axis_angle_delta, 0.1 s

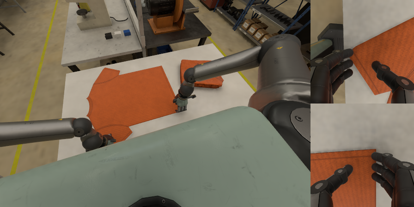R 375 -275 39, 1 0 -100, -100 0 -1, 36, tips 0 -27 144, 23 26 146, 0 26 146, -23 25 146. L 244 220 39, 1 -1 -100, 100 1 1, 36, tips 0 28 145, 23 -26 147, 0 -26 147, -23 -26 147. Base. Camera 114 -18 740, 42 -13 -90, -29 -96 0

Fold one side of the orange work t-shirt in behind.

right position: -0.1 0.0 -1.0; rotation: 0.78 -0.48 0.39 0.1; gripper: 3.6; thumb: 0.0 0.0 0.0; index: 0.0 0.1 0.0; middle: 0.0 0.1 0.0; ring: 0.0 0.0 0.0
left position: 0.1 0.1 -0.9; rotation: 0.22 -0.61 -0.76 0.1; gripper: 3.6; thumb: 0.0 0.1 0.0; index: 0.0 0.0 0.0; middle: 0.0 0.0 0.0; ring: 0.0 0.0 0.0
base: 0.0 0.0 0.0
